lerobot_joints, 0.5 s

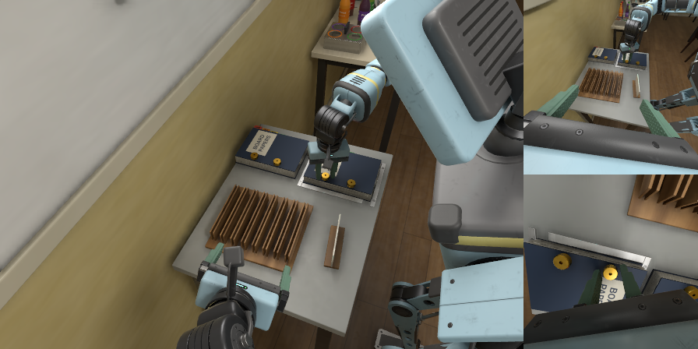R joints 98 53 -92 120 -106 82 -47, 411 -229 51, 0 1 -100, 91 42 1, 33. L joints 63 59 -10 115 -64 82 -46, 437 249 333, 16 -83 -54, -98 -6 -20, 110. Torso joints 435. Base. Camera 282 510 900, 28 -60 -75, -93 -36 -6
{"right_j1.pos": 97.5, "right_j2.pos": 53.3, "right_j3.pos": -91.7, "right_j4.pos": 119.9, "right_j5.pos": -105.5, "right_j6.pos": 81.6, "right_j7.pos": -47.4, "right_grip.pos": 30, "left_j1.pos": 63.1, "left_j2.pos": 59.5, "left_j3.pos": -10.0, "left_j4.pos": 115.2, "left_j5.pos": -64.0, "left_j6.pos": 82.3, "left_j7.pos": -46.2, "left_grip.pos": 100, "t1.pos": 435.2, "forward.pos": 0.0, "left.pos": 0.0, "turn_left.pos": 0.0}

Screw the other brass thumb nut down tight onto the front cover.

{"right_j1.pos": 97.8, "right_j2.pos": 53.3, "right_j3.pos": -92.1, "right_j4.pos": 119.9, "right_j5.pos": -105.3, "right_j6.pos": 81.4, "right_j7.pos": -58.6, "right_grip.pos": 11, "left_j1.pos": 63.1, "left_j2.pos": 59.5, "left_j3.pos": -10.0, "left_j4.pos": 115.2, "left_j5.pos": -64.0, "left_j6.pos": 82.3, "left_j7.pos": -46.2, "left_grip.pos": 100, "t1.pos": 435.2, "forward.pos": -0.1, "left.pos": 0.2, "turn_left.pos": 0.0}
